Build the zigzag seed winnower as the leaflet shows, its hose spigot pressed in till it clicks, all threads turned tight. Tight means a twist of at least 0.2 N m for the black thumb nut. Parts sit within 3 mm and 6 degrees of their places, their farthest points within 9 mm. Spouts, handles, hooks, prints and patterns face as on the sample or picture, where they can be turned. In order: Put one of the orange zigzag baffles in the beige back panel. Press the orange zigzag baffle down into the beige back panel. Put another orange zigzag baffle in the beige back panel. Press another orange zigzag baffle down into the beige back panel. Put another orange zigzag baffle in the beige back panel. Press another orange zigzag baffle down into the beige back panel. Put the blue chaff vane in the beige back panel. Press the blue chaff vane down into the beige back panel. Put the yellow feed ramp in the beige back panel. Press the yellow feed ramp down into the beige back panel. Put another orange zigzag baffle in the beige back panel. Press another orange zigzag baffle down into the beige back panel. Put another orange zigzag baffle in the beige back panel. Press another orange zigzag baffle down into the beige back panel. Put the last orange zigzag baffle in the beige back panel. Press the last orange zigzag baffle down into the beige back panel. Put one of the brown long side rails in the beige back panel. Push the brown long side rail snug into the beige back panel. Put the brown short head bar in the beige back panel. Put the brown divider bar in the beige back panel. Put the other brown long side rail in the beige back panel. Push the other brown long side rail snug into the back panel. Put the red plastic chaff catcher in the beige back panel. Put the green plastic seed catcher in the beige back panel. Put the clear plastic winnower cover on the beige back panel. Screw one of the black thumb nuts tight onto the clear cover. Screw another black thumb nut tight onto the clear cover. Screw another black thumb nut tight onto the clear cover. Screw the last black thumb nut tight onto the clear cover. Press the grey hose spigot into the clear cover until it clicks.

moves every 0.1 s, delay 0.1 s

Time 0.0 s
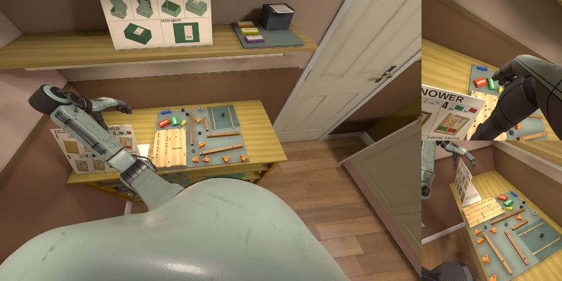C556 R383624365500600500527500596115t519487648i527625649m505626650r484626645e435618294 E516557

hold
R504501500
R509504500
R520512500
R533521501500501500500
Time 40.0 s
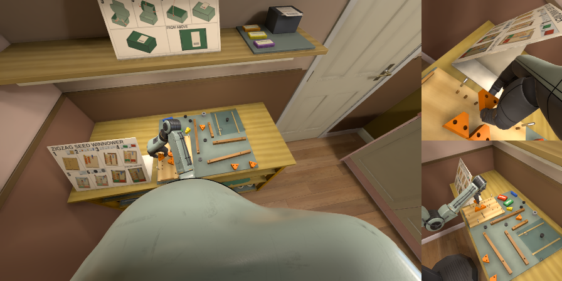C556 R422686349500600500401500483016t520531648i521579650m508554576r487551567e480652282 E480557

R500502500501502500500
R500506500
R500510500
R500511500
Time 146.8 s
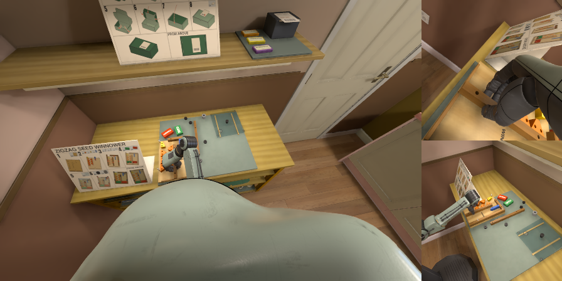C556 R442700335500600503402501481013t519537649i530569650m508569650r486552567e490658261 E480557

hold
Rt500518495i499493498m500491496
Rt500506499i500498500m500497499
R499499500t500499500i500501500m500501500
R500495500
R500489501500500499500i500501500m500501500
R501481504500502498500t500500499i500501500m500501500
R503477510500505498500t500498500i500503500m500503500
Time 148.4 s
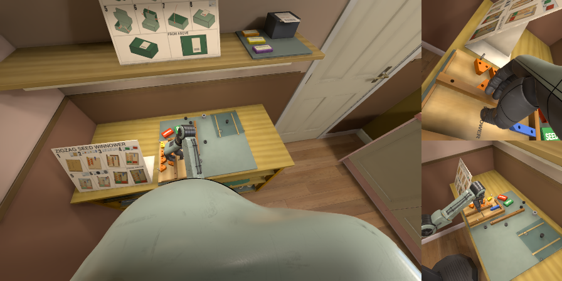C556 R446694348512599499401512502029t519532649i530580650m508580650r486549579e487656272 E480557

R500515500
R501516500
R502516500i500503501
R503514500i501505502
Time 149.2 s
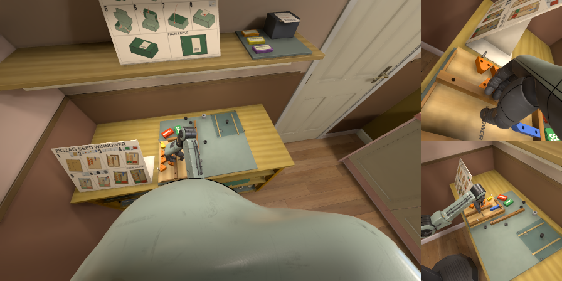C556 R446695348511599499401511502030t519532649i531582651m509581650r487548579e488656272 E480557

Ri500499499m500499499
Ri499497499
R499499500t500502500i499496499m499497499
R500494500t500505499i499495499
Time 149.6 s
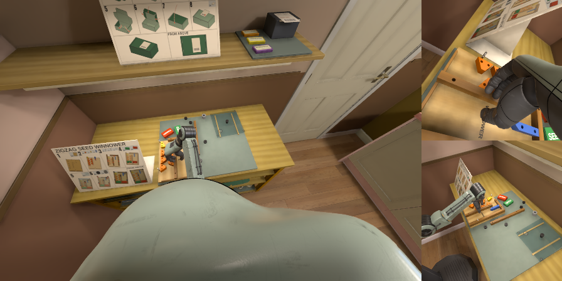C556 R446695348512599499401512502030t519532649i531581650m509581650r487548579e487656272 E480557

R501489501500502500500t500501500i500498500m500499500
R502488503500506500500t500504499i500498500m500499500
R504490504500511500500t500498500i500501500
R507494507500519501500i500501500
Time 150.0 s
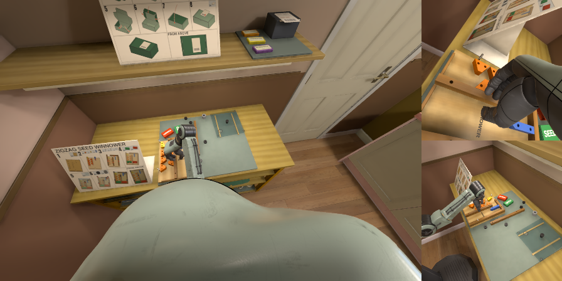C556 R447690349512599498401512508023t520536648i530577650m508579649r487548579e488656272 E480557

R509498510500525501500
R510500512501528501500
R511500512501530501500
R511500511501531501500
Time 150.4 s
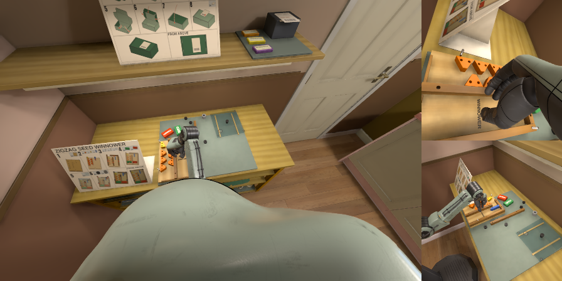C556 R451689353509599494411511545026t519533648i530579650m508578649r487548579e490657267 E480557

R510500511501531501500
R510501512502530501500
R511501512502530500500
R511500511502530500500
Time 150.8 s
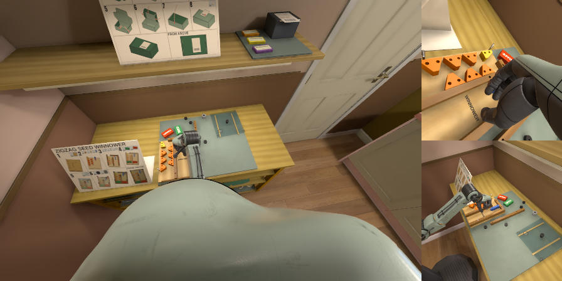C556 R455690358504600492441509581026t519533648i530579650m508578649r487548579e490659261 E480557

R510499511502530500500
R510500511501530500500
R510501511501530500500
R510501512502531499500
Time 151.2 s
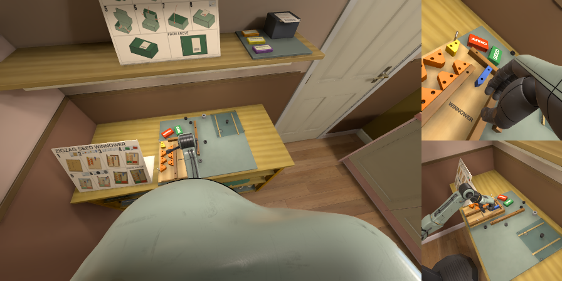C556 R460689363500600493484507598026t519533648i530579650m508578649r487548579e489659260 E480557

R511500512502531499500
R510500511501530499500
R510500511501530499500
R510500511501530499500
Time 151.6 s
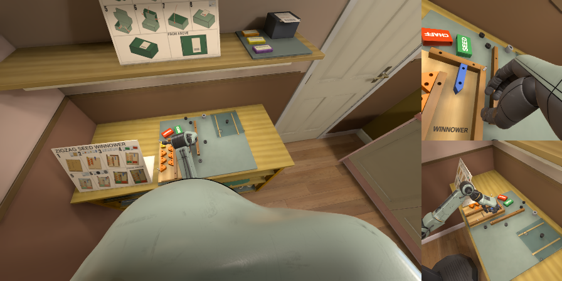C556 R464689368498600496530505595026t519533648i530579650m508578649r487548579e487658264 E480557

R510500511501530499500
R510500511501531499500
R510500512501531499500
R509500512500530498500
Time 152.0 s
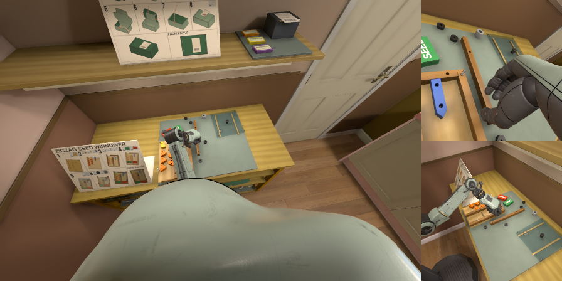C556 R469689373497600499570503571026t519533648i530579650m508578649r487548579e482655274 E480557

R509500512500530498500
R509500511500529499500
R509501510500527499500
R507508508500521499500
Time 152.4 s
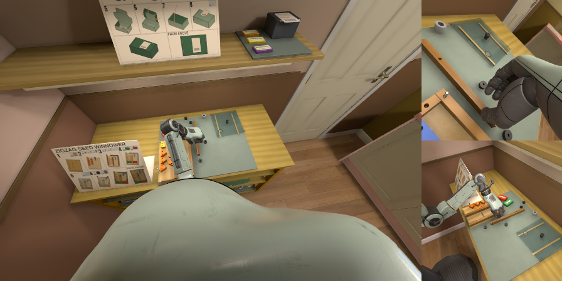C556 R473690378498600500594501533026t519533648i530579650m508578649r487548579e477649287 E480557

R505516505500514499500
R503517502500508499500
R501514501
R500508500
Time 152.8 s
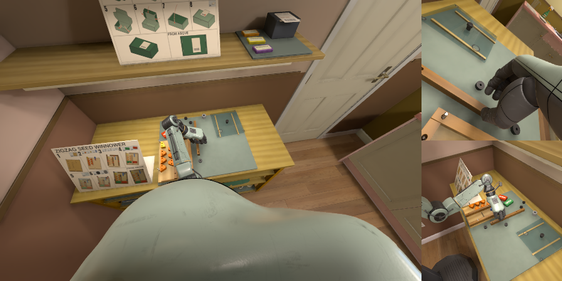C556 R475696380500600500599500514026t519533648i530579650m508578649r487548579e476647291 E480557

hold
hold
R501503500
R502506500500499500500
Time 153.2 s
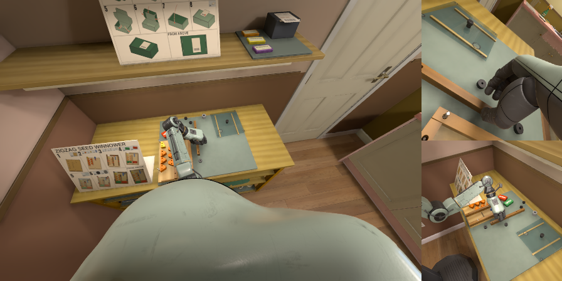C556 R476698380500600500599500514026t519533648i530579650m508578649r487548579e476647291 E480557

R502509500
R501512500
R500513500
R500511500
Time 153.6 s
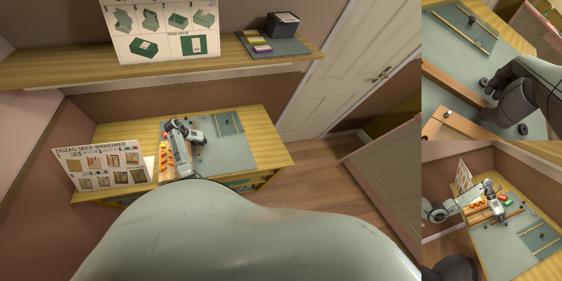C556 R476702380500600500599500515026t519533648i530579650m508578649r487548579e476647291 E480557

R500508500
R500505500
hold
hold
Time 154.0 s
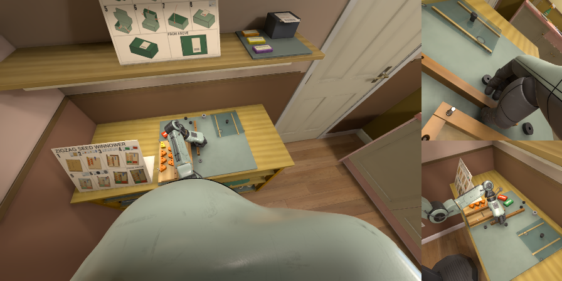C556 R476705380500600500599500515026t519533648i530579650m508578649r487548579e476647291 E480557

R500500500
hold
Ri500499500m500499500
Rt500504500i500495500m500496500
hold
Ri500495500m500496500
Rt500503500i500495500m500496500
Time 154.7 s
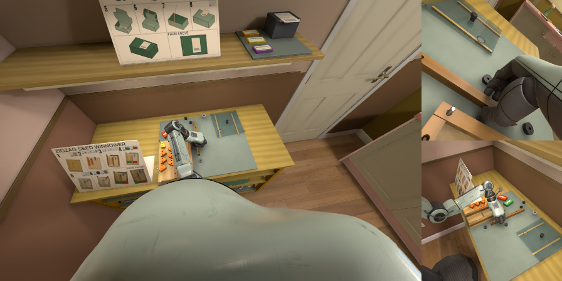C556 R476705380500600500599500515019t520536648i530574650m508574649r487548579e476647291 E480557

Rt500503500i500495500m500496500
Rt500500501i500499500m500496500
Ri500499500m500501500
Rt501509497i499495498m500498498r500500499
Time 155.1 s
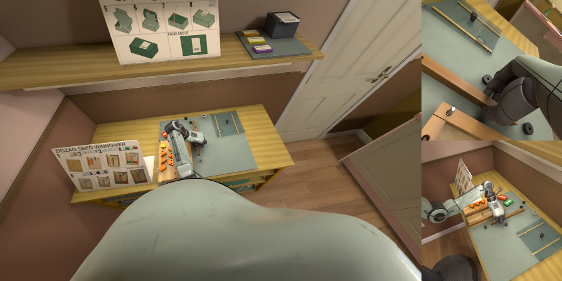C556 R476705381500600500599500515016t519536649i531571650m508571650r487548579e476647291 E480557

Rt502518494i499491497m500494497r500500496
Rt502523492i498489496m499490496
Ri498489496r500500496
Ri498488496m499490496r500500497
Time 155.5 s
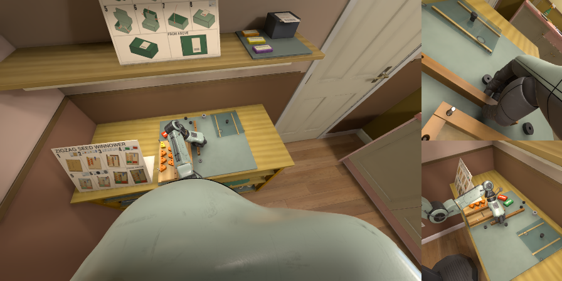C556 R476705380500600500599500515013t519539648i530571650m508571649r487548575e476647291 E480557

Rr500500497
Rr500501497
R500499500
R500494500r500501497
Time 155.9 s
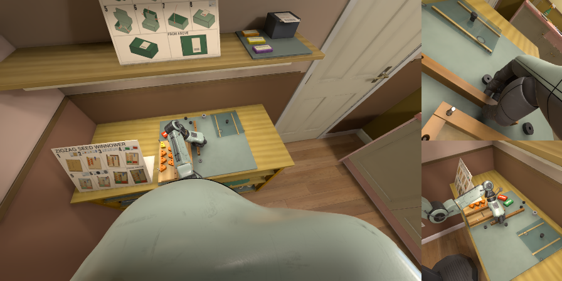C556 R476705380500600500599500515012t519539648i531570650m508571649r487549572e476647291 E480557

R500487500
R499476500500499500500r500501497
R498465500500497500500
R494460499500492500500
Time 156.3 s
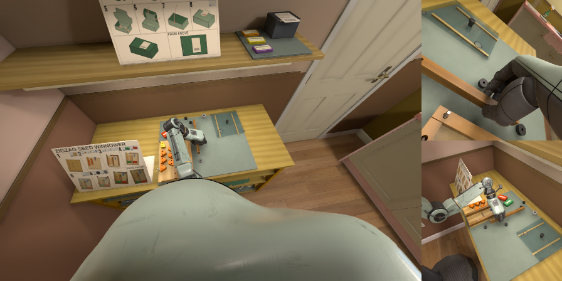C556 R476695380500600500598500517012t519539648i531570650m508570649r487550568e476647291 E480557

R490461498500486500500r500502499
R484469497500478500500
R480478496500473500500
R479489496500470500500
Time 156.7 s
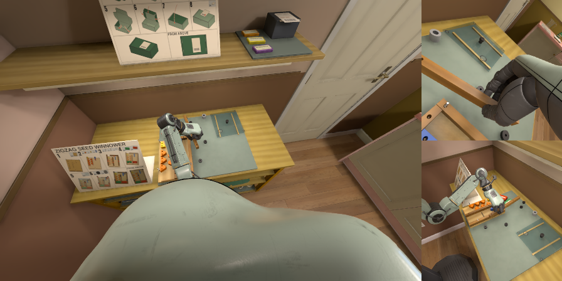C556 R469681379500600500589500547012t519539648i531570650m508570649r486552567e476650286 E480557

R479496496500470500500
R478500496500470500500
R478501496500470501500
R479500496501470501500
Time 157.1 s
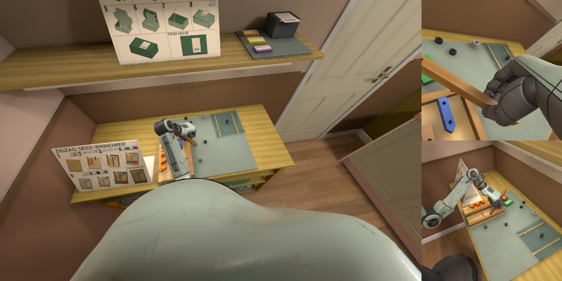C556 R459680378500600499558500581012t519539648i531570650m508570649r486552567e479653277 E480557

R479500496501470501500
R479500496500470501500
R478500497500470501500
R479501497500470501500
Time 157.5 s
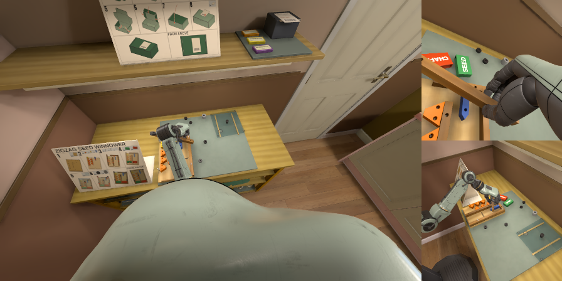C556 R450680376501600500516500599012t519539648i531570650m508570649r486552567e481655273 E480557

R479501497500470501500
R478500496500470501500
R478500496500470501500
R479500497499470501500
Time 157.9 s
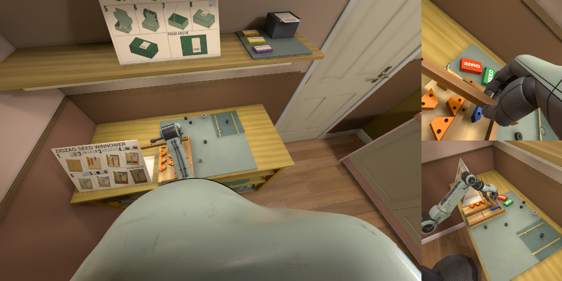C556 R440680374501600501470500595012t519539648i531570650m508570649r486552567e483655273 E480557

R479500497499469501500
R479500497499469501500
R479501496499470501500
R478500496499470501500
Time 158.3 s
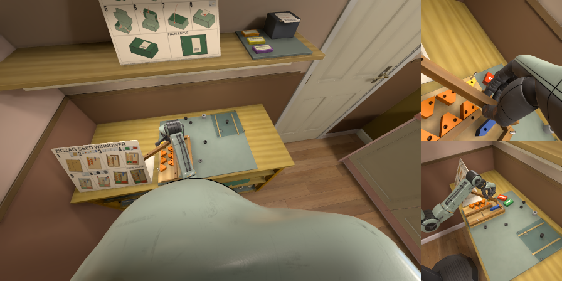C556 R431680373501600500430501571012t519539648i531570650m508570649r486552567e482653279 E480557

R478500496499470501500
R478500496499470501500m500493497
R479500496499470501500
R479499496499469501500
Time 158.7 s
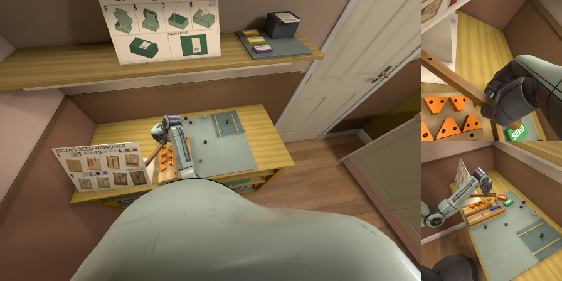C556 R421680371501600501406501533012t522538648i531571650m508569648r486552567e478649288 E480557

R479499496499470501500
R480499497499473501500t499522493i498486495
R483500497499476500500
R489504498499483500500
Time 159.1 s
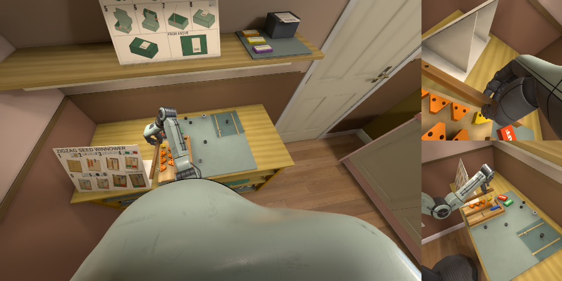C556 R413680370500600501400500491012t519539648i531570650m508570649r486552567e473642299 E480557

R494509499499491500500
R498511499
R500512499
R500508500500500501500
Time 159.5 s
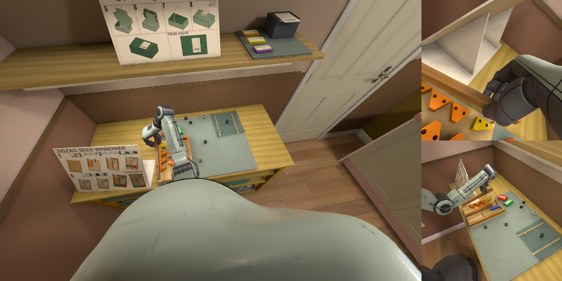C556 R411685369500600500401500483012t519539648i531570650m508571649r486552567e471640301 E480557

R500503500
hold
Rt503522493i497489496
hold
R500502501498501500500
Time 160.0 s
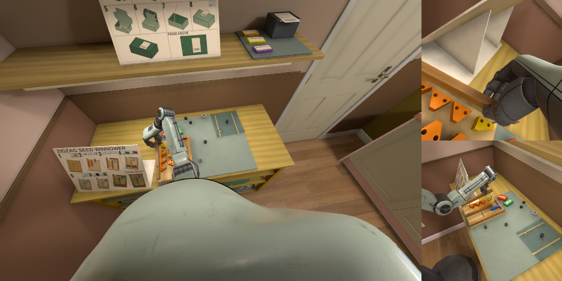C556 R411686369500600500401499483012t519539648i530570650m508571649r486552567e472640301 E480557

R500505502495502500500
R500506502494503500500
R501505502494503500500
R501505501
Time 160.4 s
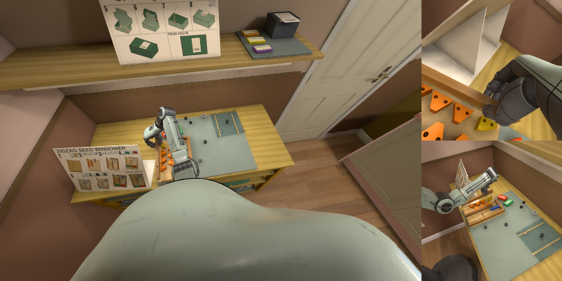C556 R411688370500600491401498487012t518539648i530570650m508571649r486552567e471638304 E480557

R500505501t505521493m499490496
R500507500
R500508500
hold
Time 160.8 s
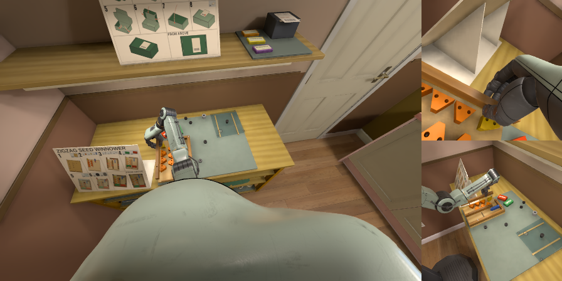C556 R411690370499600490401498487012t519539648i530570650m508571650r486552567e471638305 E480557

hold
R500501500
R500498500
R500495500
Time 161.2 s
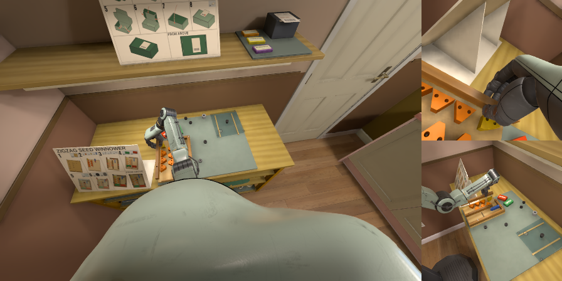C556 R411690370499600490401498487012t519539648i530570650m508571650r486552567e471638304 E480557

R500493500
R500493500
hold
R500498499
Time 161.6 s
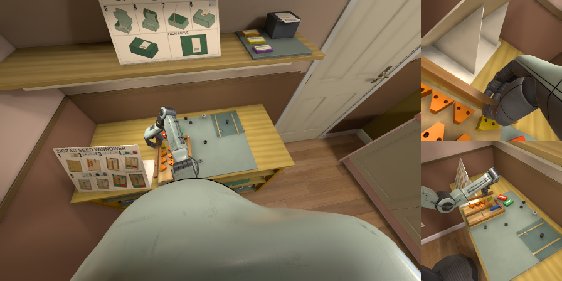C556 R411689370499600490401498487012t519539648i530570650m508571650r486552567e471638304 E480557

hold
hold
R501498498503501501500
R501497497506501502500
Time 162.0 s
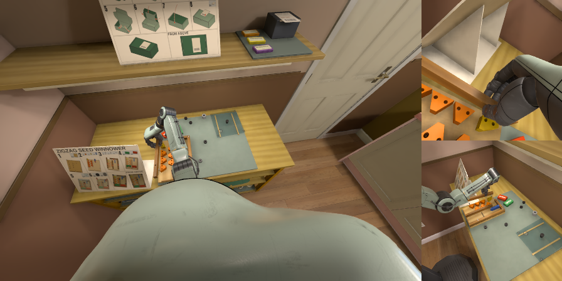C556 R411689370499600492401498488012t519539648i530570650m508571650r486552567e472639303 E480557

R501497496507501503500
R501497496507501503500
R501500497
R501503498
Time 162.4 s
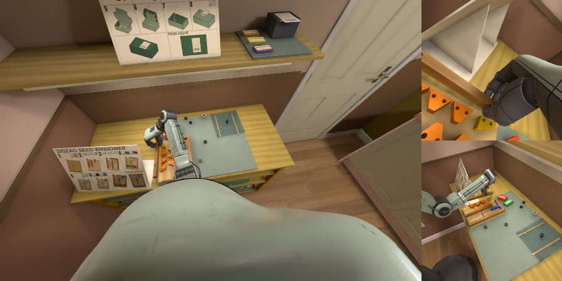C556 R411688369495600500401495489012t519539648i530570650m508571650r486552567e474643298 E480557

R501506499
R501507499
R500505500
R500502500
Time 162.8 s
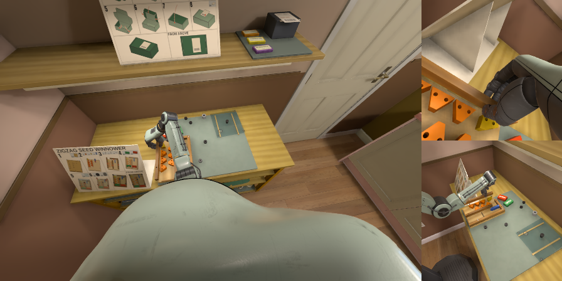C556 R411691369495600500401495488012t519539648i530570650m508571649r486552567e474643298 E480557

hold
hold
R500503500
R499507500500500500500
R499508500
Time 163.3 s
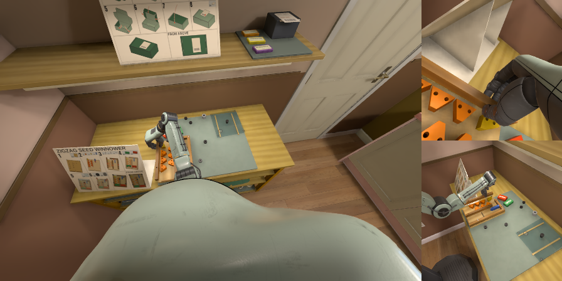C556 R411692369495600501401495488012t519539648i530570650m508571649r486552567e474643298 E480557

R499508500
R500507500
R500507500
R500508500500500500500
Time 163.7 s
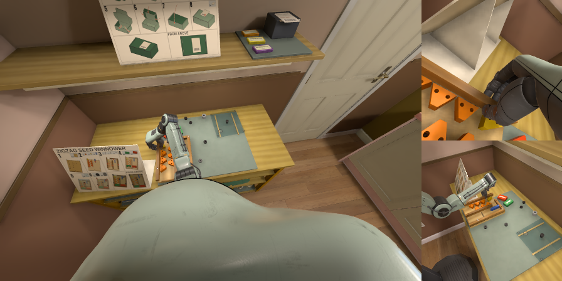C556 R411695369495600501401495488012t519539648i530570650m508571649r486552567e473643298 E480557

R500510500
hold
hold
hold
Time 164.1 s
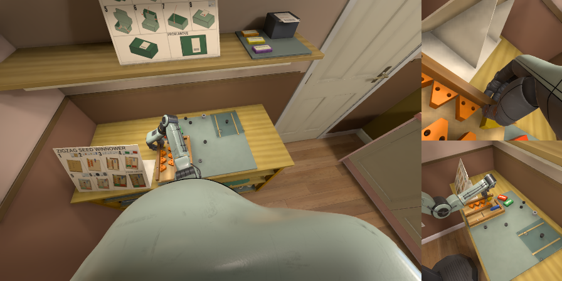C556 R411697369495600501401495488012t519539648i530570650m508571650r486552567e474643297 E480557

hold
Rt504516495i499492497m500492496
R500499500500500499500t501505499i500497499m500497499
R500494500t500499500i500501500m500501500
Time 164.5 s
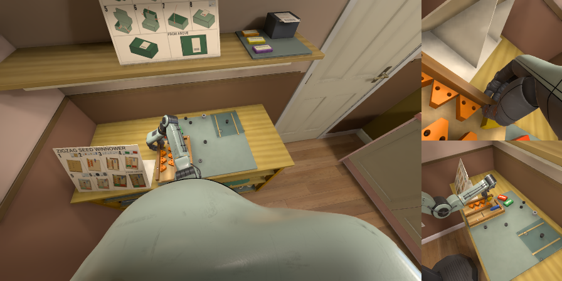C556 R411697369496600500401496488013t519539648i530570650m508571650r486552567e473643298 E480557

R500486498500501500500
R501476493499506499500m500501500
R503471486496511498500t500500499i500501500m500501500
R505477477493518497500t500497500i500505500m500504500r500499502
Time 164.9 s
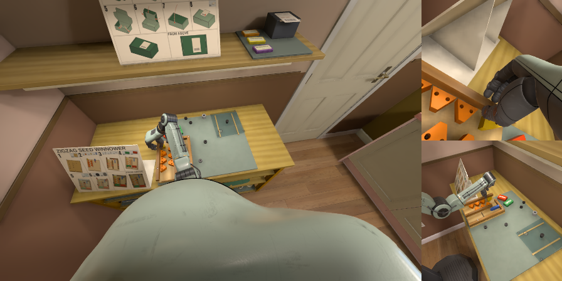C556 R411689367497600499400497494015t519537648i530571650m508573650r486552567e474645294 E480557

R506487470490524497500t500493500i500509500m500507500r500497507
R507495466488527498500t500495501r500497508
R508499465488528499500m500504500r500498508
R509501464488529500500i501501500r500499505
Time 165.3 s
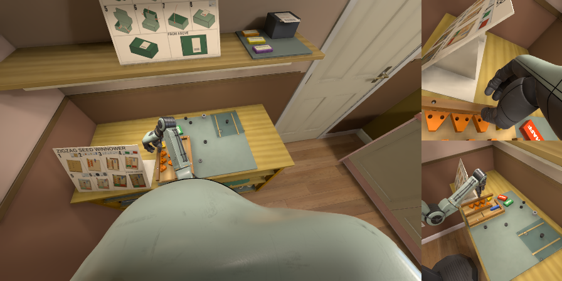C556 R414684353497599485405502531028t519532649i530579650m508579650r487549575e479653279 E480557

R509501464487529501500r500500504
R509501465488528502500r500500502
R509501467489527503500
R507503474492521503500
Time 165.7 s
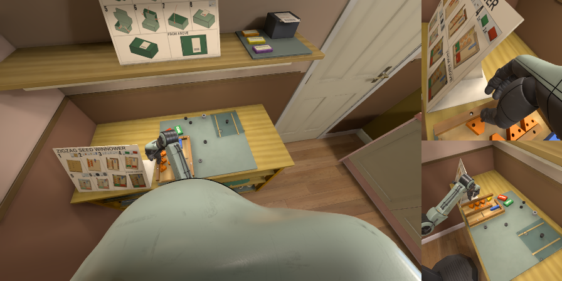C556 R418684337485595471427509567029t519532649i531580650m508580650r487549579e486658261 E480557

R505505482494514503500
R502508491496507501500
R500512498499502500500
R500513500500500500500
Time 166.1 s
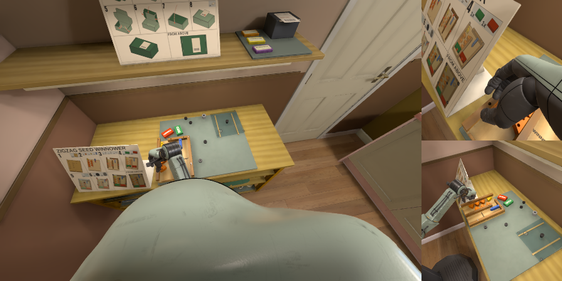C556 R419686330477592468440512579029t519532649i531580650m508580650r487549579e489659254 E480557

R500512500
R501512499
R501514499
R500513500
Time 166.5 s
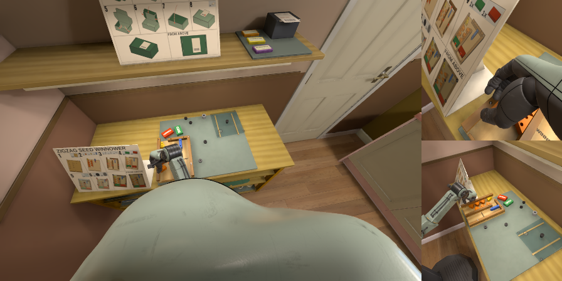C556 R419692330476592468440512579029t519532649i531580650m508580650r487549579e490660252 E480557

R499511500
R500510499
Rm500505503
R501505498m500506504
